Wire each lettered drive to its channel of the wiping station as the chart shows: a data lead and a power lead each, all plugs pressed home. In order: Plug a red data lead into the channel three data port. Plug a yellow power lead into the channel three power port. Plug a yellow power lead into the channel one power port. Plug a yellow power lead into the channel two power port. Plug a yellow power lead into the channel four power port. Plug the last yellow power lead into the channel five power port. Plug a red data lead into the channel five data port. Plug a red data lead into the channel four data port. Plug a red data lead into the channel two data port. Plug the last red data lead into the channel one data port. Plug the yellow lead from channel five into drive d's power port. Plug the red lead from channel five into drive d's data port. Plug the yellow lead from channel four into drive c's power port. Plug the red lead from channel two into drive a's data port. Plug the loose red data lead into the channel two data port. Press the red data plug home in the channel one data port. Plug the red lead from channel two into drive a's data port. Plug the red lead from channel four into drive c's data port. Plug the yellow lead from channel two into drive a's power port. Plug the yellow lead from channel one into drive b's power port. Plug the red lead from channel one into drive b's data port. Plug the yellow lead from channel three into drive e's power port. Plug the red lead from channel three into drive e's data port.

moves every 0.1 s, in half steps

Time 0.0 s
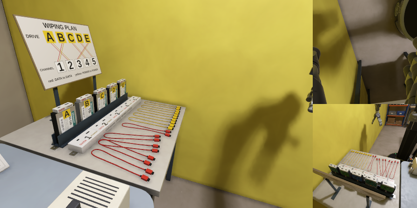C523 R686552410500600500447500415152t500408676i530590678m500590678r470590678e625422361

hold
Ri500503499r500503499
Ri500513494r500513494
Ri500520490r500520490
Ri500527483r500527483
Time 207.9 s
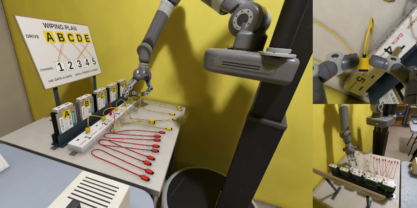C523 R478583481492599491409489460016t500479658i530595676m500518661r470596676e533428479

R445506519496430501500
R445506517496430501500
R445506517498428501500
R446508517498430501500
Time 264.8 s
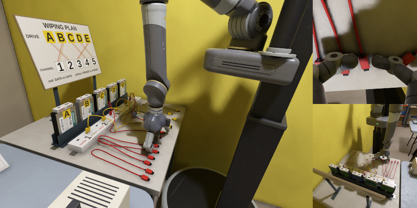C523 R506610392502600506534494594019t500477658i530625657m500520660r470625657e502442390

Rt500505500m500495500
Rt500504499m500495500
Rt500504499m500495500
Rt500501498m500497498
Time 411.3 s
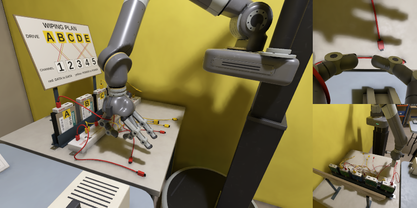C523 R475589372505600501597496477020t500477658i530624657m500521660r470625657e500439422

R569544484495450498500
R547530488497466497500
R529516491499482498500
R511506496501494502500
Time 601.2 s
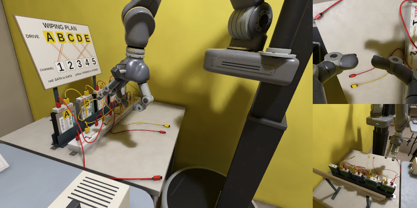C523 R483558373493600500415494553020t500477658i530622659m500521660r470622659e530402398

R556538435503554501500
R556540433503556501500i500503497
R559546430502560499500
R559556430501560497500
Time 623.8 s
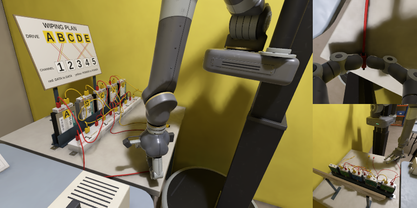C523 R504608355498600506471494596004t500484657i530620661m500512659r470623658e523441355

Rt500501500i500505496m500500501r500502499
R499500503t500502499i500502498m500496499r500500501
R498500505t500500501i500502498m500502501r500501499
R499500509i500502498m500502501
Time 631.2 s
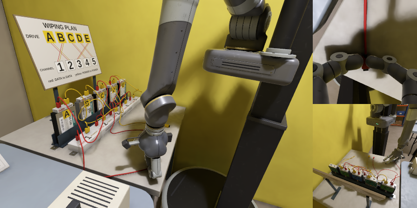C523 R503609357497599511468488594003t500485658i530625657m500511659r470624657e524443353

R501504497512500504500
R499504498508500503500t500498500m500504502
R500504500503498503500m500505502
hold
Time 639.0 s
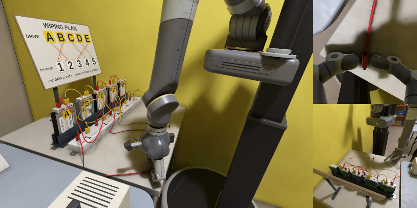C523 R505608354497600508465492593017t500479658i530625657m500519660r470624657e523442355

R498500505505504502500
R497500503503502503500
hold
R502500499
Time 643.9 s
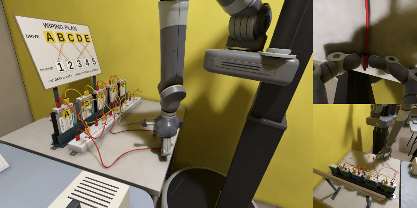C523 R516608386499599512490488599014t500480658i530599675m500517660r470598675e515442366

Ri500516490r500520488
Ri500515490r500516489
Ri500511492r500511491
Ri500509493r500507494
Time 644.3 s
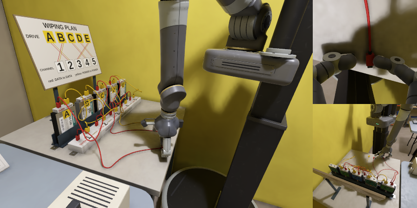C523 R516608386499599512490488599026t500474658i530621661m500524660r470620661e515442366

hold
Ri500504496
Ri500502498r500501499
Ri500502498
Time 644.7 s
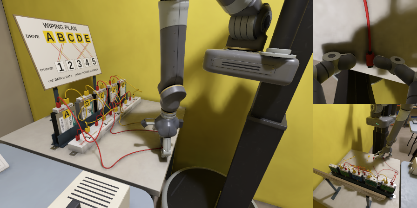C523 R516608386499599512490488599027t500474658i530622659m500524660r470624657e515442366

hold
hold
R497500503499496498500t500501499i500502498m500498499
R496500506497492499500t500504498i500499500m500494497r500496503
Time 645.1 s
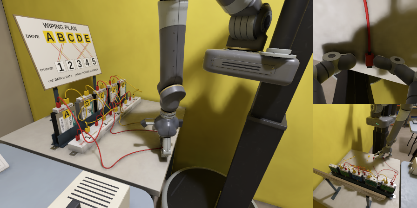C523 R516608386499599512488488599025t500474658i530622659m500523660r470624657e514442366

R494502511498490501500t500502499i500502498m500497499r500500501
R495502515498488501500t500504499i500501499m500494498r500496503e492504512
R497504510497492499500t500500501i500505495m500502502r500502498e491506510
R498506505e495508504
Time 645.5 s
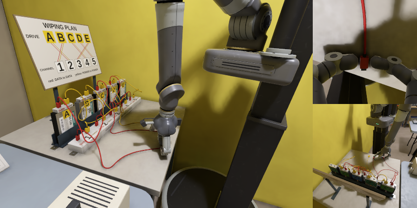C523 R515609388498599510482490598019t500477657i530619662m500520659r470622658e512442369

R499506503e496506501
R500502500e498502501
Ri500505496r500501500e501500497
Rt500504500i500506495m500495500
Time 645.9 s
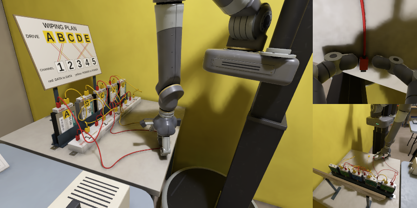C523 R515610388498599510482490598022t500476658i530619662m500522660r470625656e512443369

Rt500505500
Rm500495499
Rt500504500m500495499
Rm500495500
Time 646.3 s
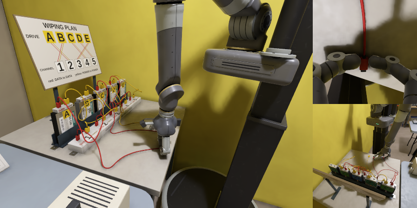C523 R515610388498599510482490598010t500482658i530625657m500515660r470625657e512443369

Rt500503500m500495500
Rt500504500m500495500
Rt500502498i500499501m500496497r500499501
R500500500i500497503r500497503
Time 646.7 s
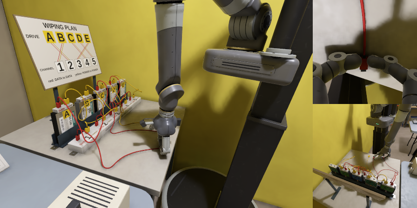C523 R515609388498599510482490598008t500482658i530624657m500513660r470624657e512443369

R501490502i500496503r500496503
R501476502498500501500t500504498i500496503m500494497r500496503
R501454502496500500500i500496503m500493497r500496503
R501442504495500498500t500505498i500493505r500493505
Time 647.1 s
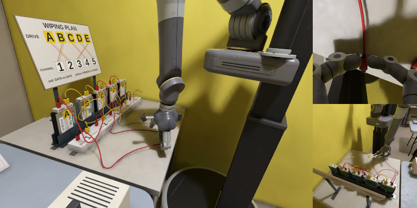C523 R515602388499600508482492598008t500482658i530619662m500513659r470619662e513437372

R500452504496500500500i500492506m500492497r500492506
R501468502496500500500
R500484500t500507496i500495504m500490495r500495504
hold
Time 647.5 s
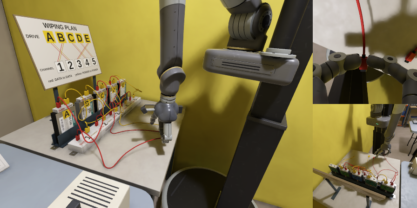C523 R515596389499600506482494598007t500482658i530611668m500513660r470611668e514428378

Rt500508496i500496503m500489494r500496503
hold
Rt500509495i500498501m500487493r500498501
hold
Rt500510494i500498501m500486492r500498501
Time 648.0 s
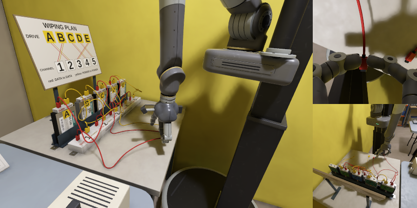C523 R515596389499600506482494598007t500482658i530607670m500513660r470607670e514428378

R499500498i500496502m500485491r500497502
Rt500511494i500496502m500484491r500496502
Ri500495502r500496502
Rt500512493i500495503m500483490r500496502
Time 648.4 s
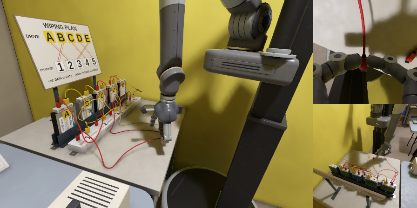C523 R515596389499600506482494598007t500483659i530602673m500513660r470603672e514429378

Ri500495502m500482489r500495502
R497492503500494500500
R491478505500484500500t500513492i500496502m500481488r500495502
R484456508501470502500
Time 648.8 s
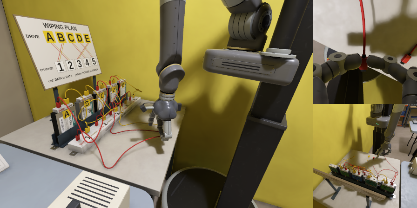C523 R513593389498600506473494596007t500483659i530597675m500513660r470597675e515426379

R473430513501452502500
R465414516499438503500i500498501r500498501
R460408520499432503500
R459414520499432503500
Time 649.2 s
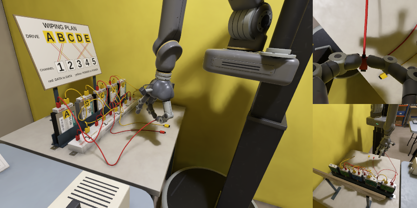C523 R505574393493600503432493573007t500483659i530595676m500513660r470595676e525409389

R456424519499434503500
R454436520498436501500e528456599
R452446521497440499500e520470595
R452452521496442500500e515480589
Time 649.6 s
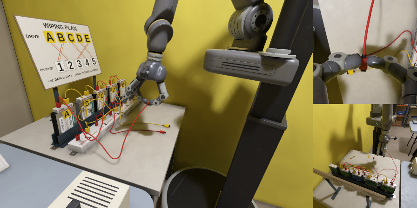C523 R495560397492600498406493532007t500483659i530595676m500513660r470595676e532399410

R452456521496442500500e513488578
R452458521496442501500e512492570
R452460519496442500500e509500572
R446462521495440498500
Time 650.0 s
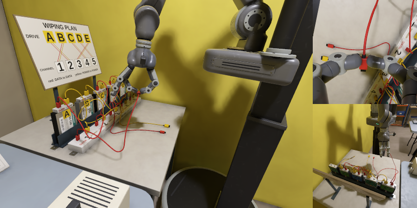C523 R484550401494599492401493487007t500483659i530595676m500513660r470595676e535397426

R439468526495436498500
R429478528494434496500
R423488528493432494500
R417496528493430492500
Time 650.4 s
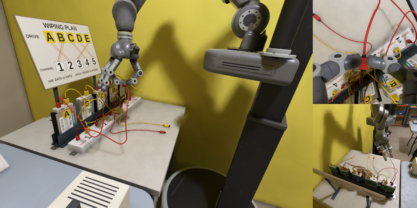C523 R468546408504599486420495440007t500483659i530595676m500513660r470595676e530404442

R415502529495430491500
R415504529496430491500
R418506526498432490500
R419512523498438490500
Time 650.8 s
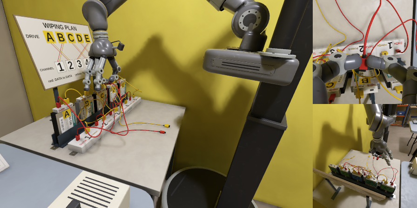C523 R450547414519598489462497408007t500483659i530595676m500513660r470595676e516421449

R423520523499446492500
R431534521502458493500
R437548516502470493500
R443560514502482493500
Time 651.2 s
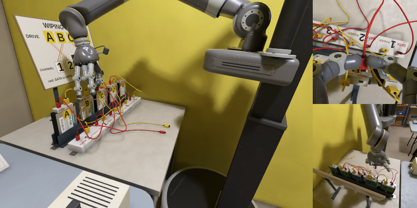C523 R435555418528596495490498401007t500483659i530595676m500513660r470595676e502441443

R453566512500488496500
R469568508
R481560505501498502500
R483536505500498506500
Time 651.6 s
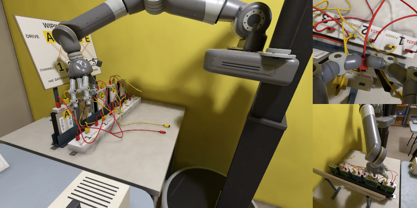C523 R429568420530595496494497400007t500483659i530595676m500513660r470595676e496459438

R480512508501498514500
R484496508502500527500
R490488506502500538500
R488482507500500543500
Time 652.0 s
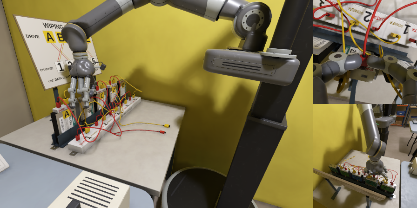C523 R425568421508600497496498400007t500483659i530595676m500513660r470595676e499450443

R488482507498500546500e546422553
R491482505497500548500e546426542
R494478502498498544500
R497474499498498533500
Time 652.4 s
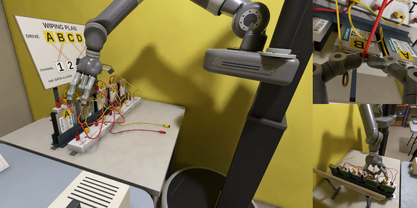C523 R423565422479598496497496400007t500483659i530595676m500513660r470595676e508434451

R497468499498500516500
R496460501499504498500
R490452502499508481500
R485450499499512470500
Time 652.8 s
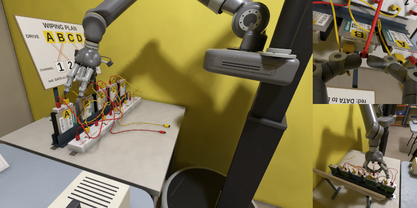C523 R421555423480598496492495400007t500483659i530595676m500513660r470595676e511429451

R480466497500518466500
R476484494499522464500
R474498495498522467500
R479520495498518473500
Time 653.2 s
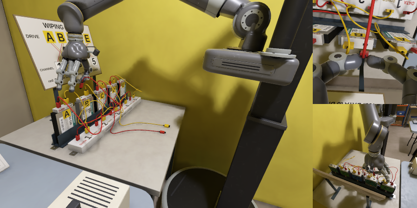C523 R416552422504600496476497403007t500483659i530595676m500513660r470595676e503440444

R488538496501512480500
R495538498502506489500
R499528498
hold
